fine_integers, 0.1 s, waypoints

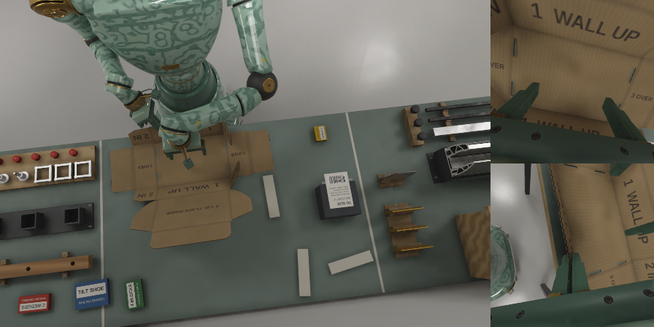R 330 -68 52, 47 40 -79, 86 -2 51, 3. L 441 13 81, 6 0 -100, -2 -100 0, 100. Base. Camera 777 156 1160, -24 4 -97, 16 99 0
33006,-6850,5167,19419,21397,9879,267,44099,1271,8062,-31398,243,-1012,9958,0,0,0

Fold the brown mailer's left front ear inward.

33015,-6824,5094,19404,21587,9982,0,44030,1303,2327,-31432,98,-1138,9958,-31,-6,-3
